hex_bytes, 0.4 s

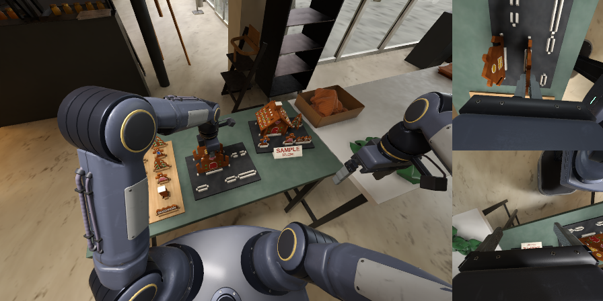R 361 418 215, 0 100 0, -99 0 -12, 110. L -61 576 407, 0 100 0, 32 0 -95, 7. Base. Camera 1537, 0 81 59, 100 0 0

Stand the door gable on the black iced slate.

8008008008008008000007FF7F78D9800800800FF3800800800
